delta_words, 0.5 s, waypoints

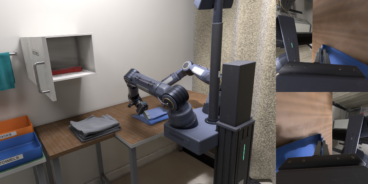R 250 622 1562, 47 61 -64, 36 -79 -50, 4. L 43 621 1411, 46 62 -63, -36 78 50, 4. Base. Camera 665, -2 28 96, 100 6 0

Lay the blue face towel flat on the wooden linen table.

R right 5 down 16 near 7 tipaway 2 tipleft 1 close 4 L right 5 down 16 near 8 tipaway 2 tipleft 1 close 4 B500500500
